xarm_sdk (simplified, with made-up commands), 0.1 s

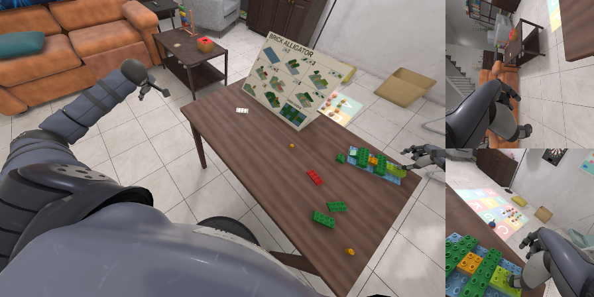R 636 -534 54, 19 14 -97, 97 -19 16, 37, tips 15 11 124, 15 82 125, 7 44 74, -10 41 66, -22 39 59. L 513 560 142, -10 56 -82, -98 -18 0, 34, tips 15 -13 124, 15 -80 125, 6 -44 74, -10 -40 66, -21 -39 59. Base. Camera 115 26 573, 50 20 -84, 37 -93 0
right.set_servo_cartesian([635.5, -534.3, 53.6, 170.5, -10.0, 80.7])
right.set_gripper_position(329)
right.move_thumb(15.2, 10.9, 124.2)
right.move_index(14.8, 82.3, 125.0)
right.move_middle(6.6, 43.7, 74.3)
right.move_ring(-9.9, 40.5, 66.0)
right.move_little(-21.6, 39.3, 59.4)
left.set_servo_cartesian([513.4, 560.4, 142.3, 179.9, 35.1, -79.6])
left.set_gripper_position(299)
left.move_thumb(14.8, -12.9, 124.3)
left.move_index(14.9, -79.6, 125.4)
left.move_middle(6.5, -43.7, 73.9)
left.move_ring(-9.6, -39.8, 66.0)
left.move_little(-21.0, -39.2, 59.3)
base.move(0.0, 0.0, 0.0)

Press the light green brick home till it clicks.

right.set_servo_cartesian([635.0, -534.6, 46.4, 170.5, -10.0, 80.5])
right.move_thumb(15.2, 11.0, 124.2)
right.move_index(14.8, 82.5, 125.0)
right.move_middle(6.6, 43.7, 73.6)
right.move_ring(-9.9, 40.5, 66.1)
right.move_little(-21.3, 39.3, 59.1)
left.set_servo_cartesian([513.4, 560.5, 142.1, 179.9, 35.1, -79.6])
left.move_thumb(14.9, -13.0, 124.4)
left.move_index(14.9, -79.7, 125.4)
left.move_middle(6.5, -43.7, 74.0)
left.move_ring(-9.7, -39.8, 66.0)
left.move_little(-21.6, -39.2, 59.7)
